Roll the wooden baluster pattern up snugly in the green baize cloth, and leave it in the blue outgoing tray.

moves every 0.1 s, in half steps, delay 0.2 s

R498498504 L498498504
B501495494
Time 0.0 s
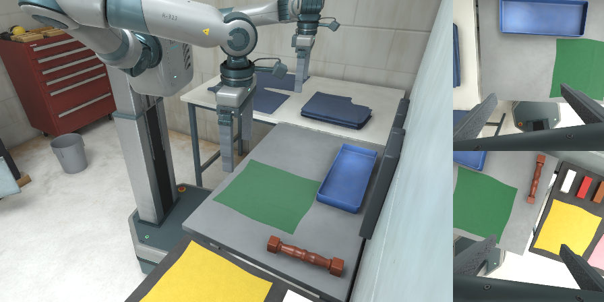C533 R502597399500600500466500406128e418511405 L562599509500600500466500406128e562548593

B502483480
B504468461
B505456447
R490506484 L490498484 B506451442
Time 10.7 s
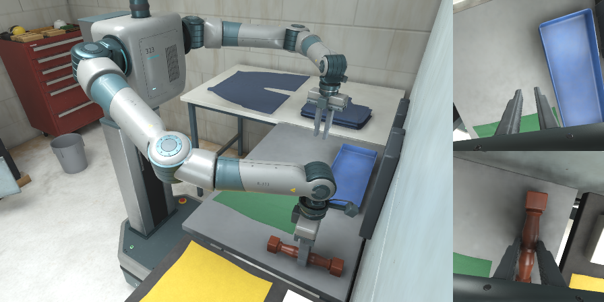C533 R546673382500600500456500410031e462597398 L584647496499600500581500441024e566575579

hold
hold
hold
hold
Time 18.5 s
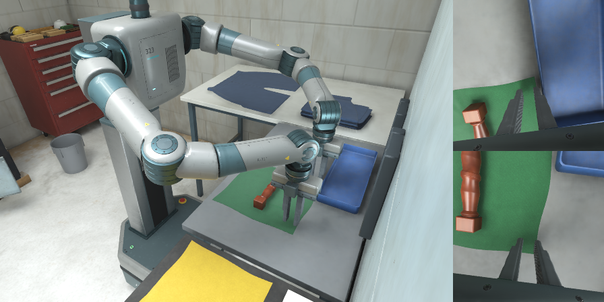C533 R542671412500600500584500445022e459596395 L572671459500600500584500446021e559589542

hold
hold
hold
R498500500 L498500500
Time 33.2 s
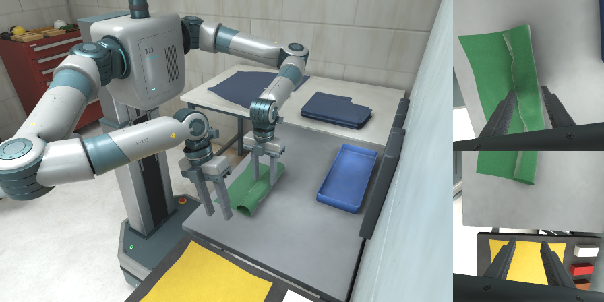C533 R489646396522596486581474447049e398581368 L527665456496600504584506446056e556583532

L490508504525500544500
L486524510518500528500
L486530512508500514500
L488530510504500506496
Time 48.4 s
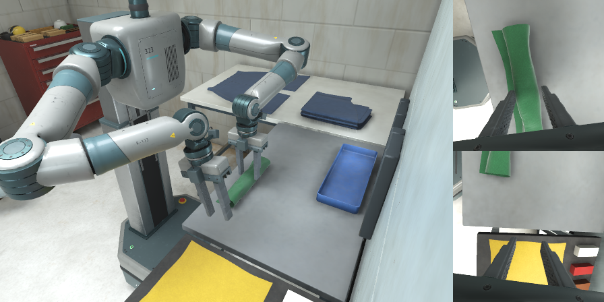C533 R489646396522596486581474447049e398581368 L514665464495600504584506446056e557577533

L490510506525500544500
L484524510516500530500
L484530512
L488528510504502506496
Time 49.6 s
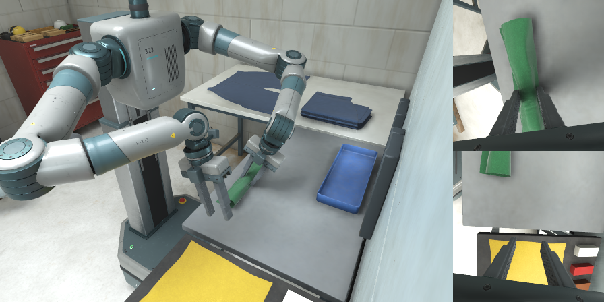C533 R489646396522596486581474447049e398581368 L512671464466591522577541450032e554588530

L500498504500500500490
L500498504500500500490
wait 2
L498498504494500492500
L496496504488500482500
L494494506477500464500
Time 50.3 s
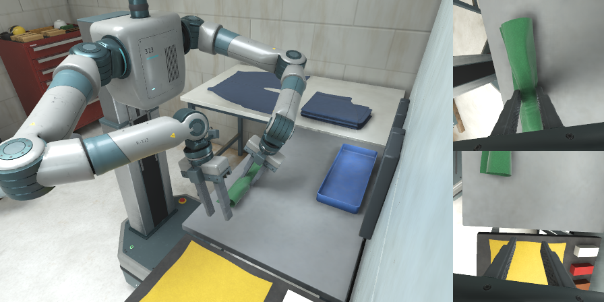C533 R489646396522596486581474447049e398581368 L512671464467592521577539450031e554588530

L492490508467500449500
L490490510459500437500
L488488510455500431500
L488484508453500429500
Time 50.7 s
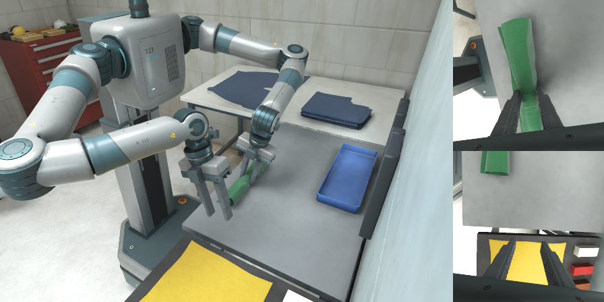C533 R489646396522596486581474447049e398581368 L512670465490599507583512446031e557581533

L490476506453500431500
L498456500455500437500
L514438500459500445500
L542430503469500459500
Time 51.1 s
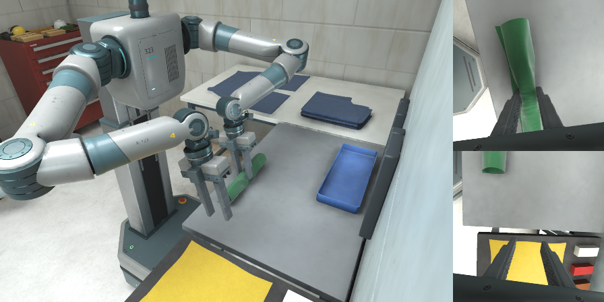C533 R489646396522596486581474447049e398581368 L510668466528595483579468448031e555577527

L574432507480500472500
L606442512490498484500
L628450518
L638456520e546436615
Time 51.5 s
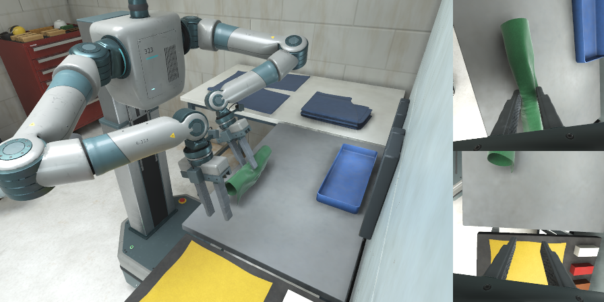C533 R489646396522596486581474447049e398581368 L522656467545584471571446454031e556572529

L642458520e540436617
L642462520
L642468520498498498500
L644480522
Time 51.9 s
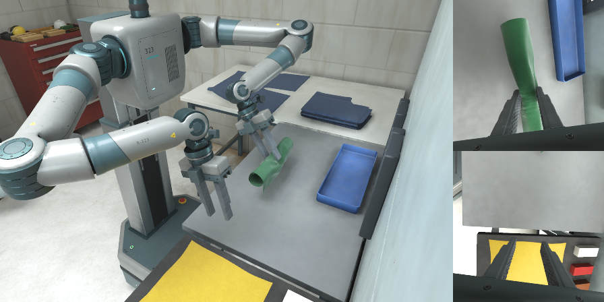C533 R489646396522596486581474447049e398581368 L542651470546584471571446455031e563562547

L646490522
L648498522e511486584
L648502522
L644506522500498500500
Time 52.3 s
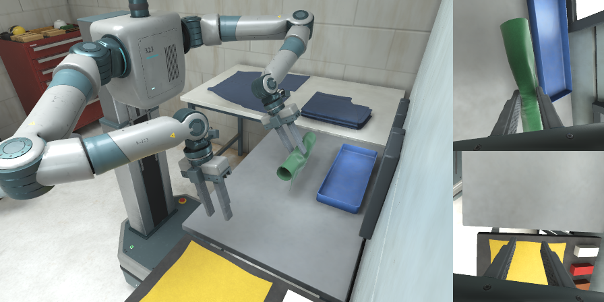C533 R489646396522596486581474447049e398581368 L564649473546584471571445456031e566558563

L634504520
L610502516
L580500511
L548500509
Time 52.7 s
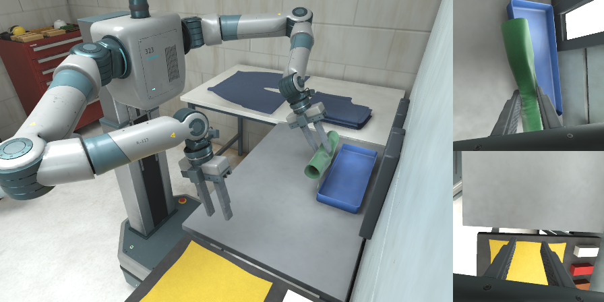C533 R489646396522596486581474447049e398581368 L586650475546584471571446456031e566558571

hold
hold
hold
hold
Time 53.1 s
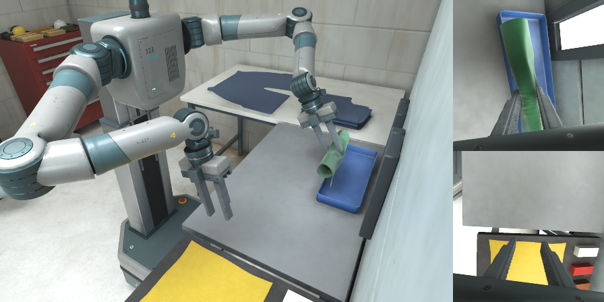C533 R489646396522596486581474447049e398581368 L592651476547584471571445456031e567558573

hold
hold
hold
L496498500
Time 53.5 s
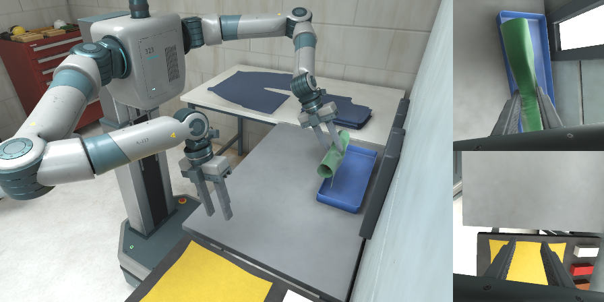C533 R489646396522596486581474447049e398581368 L592651476547584471571445456031e567558573

hold
hold
hold
hold
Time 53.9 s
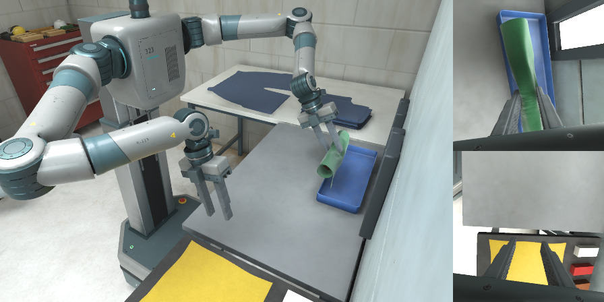C533 R489646396522596486581474447049e398581368 L592651476547584471571445456031e567558573

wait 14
L500498502
L504504498
L510514494e500508488
L518532488e500522478
L528546482e500532472
L538556479498500498500e499540464
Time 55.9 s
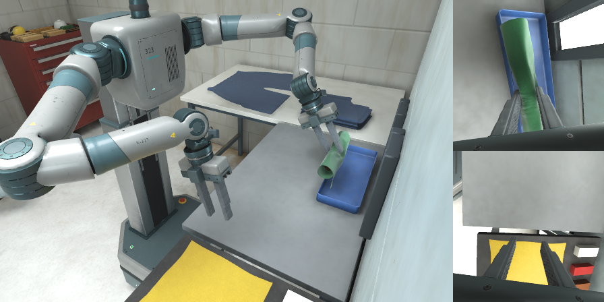C533 R489646396522596486581474447049e398581368 L593653475546584471571445456031e567559571

L542556475496500494500
L542552475494500490500
L542542475490500486500
L540534477486500480500
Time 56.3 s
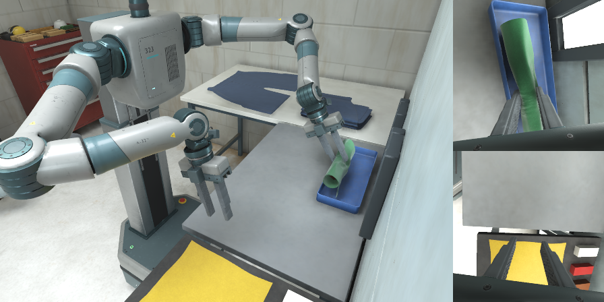C533 R489646396522596486581474447049e398581368 L600662471548582470570443457031e566566566

L538526479484500476500
L530518482486500478500
L522510486488500482500
hold
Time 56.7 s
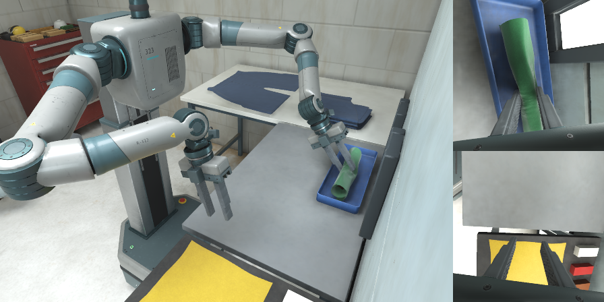C533 R489646396522596486581474447049e398581368 L606667468556576466564435460031e566574565

L506500498496500494510
L502500502498500498507
hold
hold
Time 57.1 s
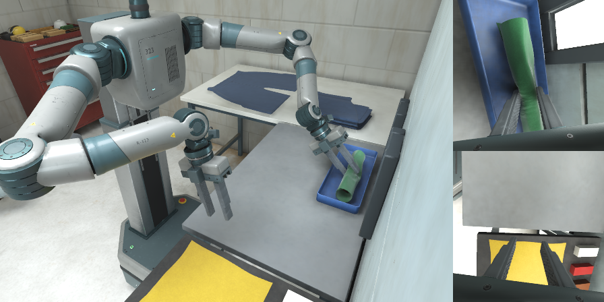C533 R489646396522596486581474447049e398581368 L608668466560571463560429463039e566577565

hold
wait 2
L496494504
L490486508
L480472514
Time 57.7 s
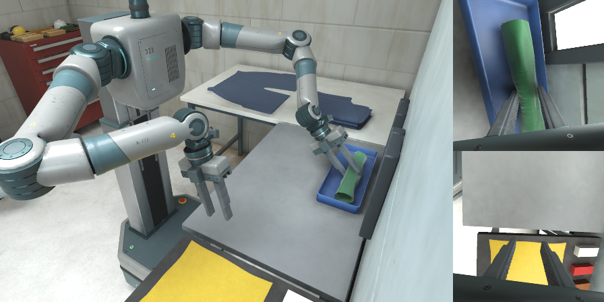C533 R489646396522596486581474447049e398581368 L608668466560570463560429463038e566578565

L468454521e504470518
L451434531e506454530
L439416539502500504512
L431404545506500510500
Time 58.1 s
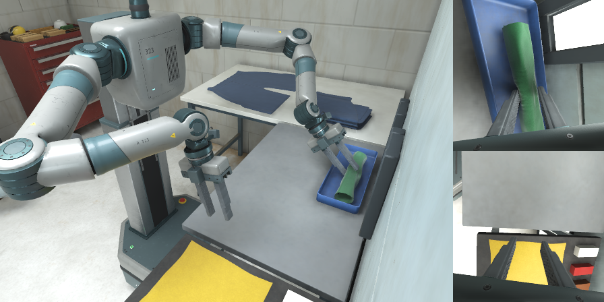C533 R489646396522596486581474447049e398581368 L605664468560570463560429463038e566573569

L427398545510500516530
L429398545514500520500
L433406541516500524500e494406520
L447424533514500522500
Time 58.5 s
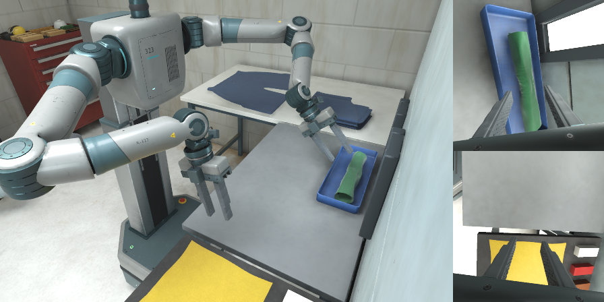C533 R489646396522596486581474447049e398581368 L594649475557574465564433461068e567561576

L462446523512500518500
L476468516
hold
hold
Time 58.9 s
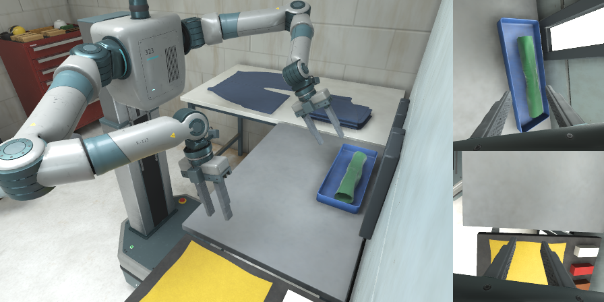C533 R489646396522596486581474447049e398581368 L586638479548582470570443457068e566551578

hold
hold
hold
hold
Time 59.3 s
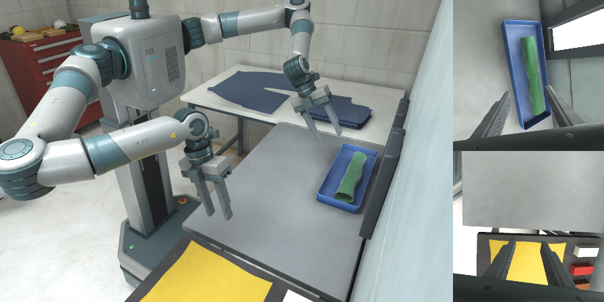C533 R489646396522596486581474447049e398581368 L586637480547583471571445456068e566550578

hold
hold
hold
hold
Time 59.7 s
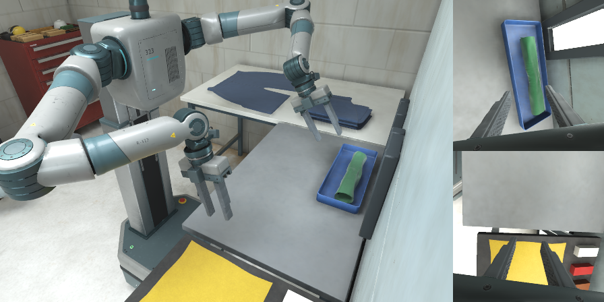C533 R489646396522596486581474447049e398581368 L586637480547583471571445456068e566550578

hold
hold
hold
hold
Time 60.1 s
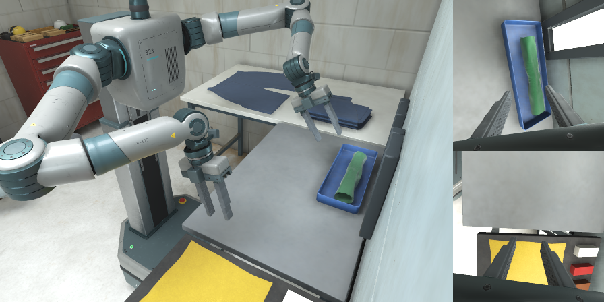C533 R489646396522596486581474447049e398581368 L586637480547583471571445456068e566550578

done
